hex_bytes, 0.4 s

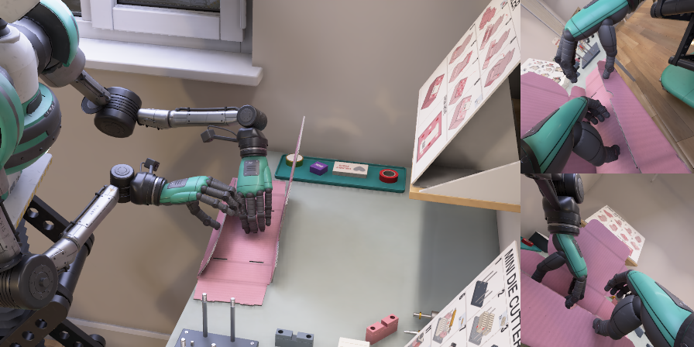R -57 821 1310, 71 69 -12, 68 -72 -12, 56, tips 17 14 124, 21 84 126, 4 85 125, -12 85 122, -28 87 110. L -4 886 1401, 13 99 -2, 9 1 100, 54, tips 14 -15 124, 21 -84 125, 4 -84 125, -13 -85 122, -26 -83 111. Base. Camera 1704, 1 48 88, 100 -2 0

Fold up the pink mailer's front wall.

82C72B6EE7FB98768670980080080080080080080080080080080080080080080080080080080080080064F800800800800800800800800800800800800800800800800800800
